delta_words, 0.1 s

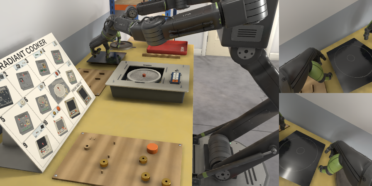R -162 460 1444, -6 97 -24, -98 -1 19, 32, tips 15 14 125, 15 79 125, 6 44 74, -10 40 67, -22 39 60. L -202 448 1240, 4 97 22, 98 1 -21, 32, tips 15 -14 124, 15 -79 125, 6 -43 74, -10 -40 66, -22 -39 60. Base. Camera 506, 0 47 88, 100 0 0

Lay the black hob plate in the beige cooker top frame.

R left 2 down 8 away 3 tipaway 0t500500500i500500500m500500500r500500500l500500500 L left 2 down 13 tipaway 0t500500500i500500500m500500500r500500500l500500500 B500500500
